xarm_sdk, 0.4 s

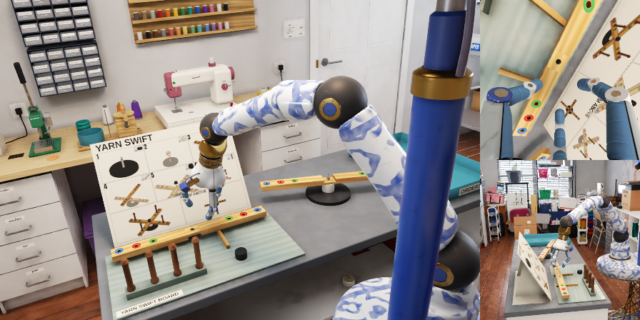R 492 406 97, 22 20 -96, 95 19 25, 63, tips 0 -39 146, 34 20 146, -34 19 146. Base. Camera -421 426 641, 90 -13 -42, -18 -98 -8
arm.set_servo_cartesian([491.6, 406.4, 96.7, 165.2, -8.4, 103.5])
arm.set_gripper_position(375)
arm.move_thumb(0.0, -39.3, 146.2)
arm.move_index(34.4, 19.6, 146.4)
arm.move_middle(-34.0, 19.2, 146.3)
base.move(0.0, 0.0, 0.0)

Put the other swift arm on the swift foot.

arm.set_servo_cartesian([493.1, 407.9, 77.6, 174.1, 0.8, 102.1])
arm.set_gripper_position(377)
arm.move_thumb(0.0, -39.6, 146.2)
arm.move_index(34.8, 20.1, 146.5)
arm.move_middle(-34.4, 19.3, 146.4)
base.move(-0.1, -0.1, 0.0)
